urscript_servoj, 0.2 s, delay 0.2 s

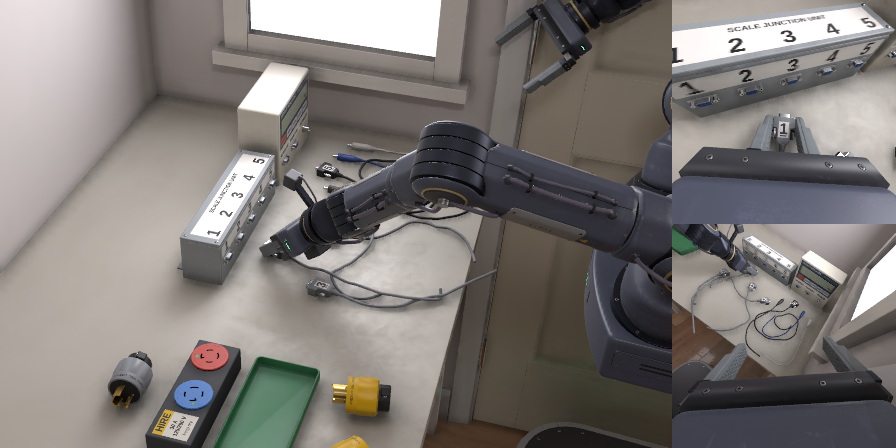R joints 23 -12 -5 136 52 29 55, 381 -269 258, 69 32 -65, 62 -72 30, 110. L joints 9 68 17 80 40 -15 101, 698 91 18, 69 -25 -68, -34 -94 0, 31. Torso joints 534. Camera 185 1308 1058, 25 -76 -60, -94 -33 3
servoj([0.3979, -0.2156, -0.0855, 2.3653, 0.9056, 0.4997, 0.9618]) # right
rq_move(0) # right
servoj([0.1556, 1.1869, 0.2893, 1.3948, 0.6943, -0.2572, 1.7625]) # left
rq_move(184) # left
set_torso([0.534])

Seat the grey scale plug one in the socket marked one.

servoj([0.0851, 1.0695, 0.2026, 1.4661, 0.8632, -0.3106, 1.7890]) # left
rq_move(216) # left
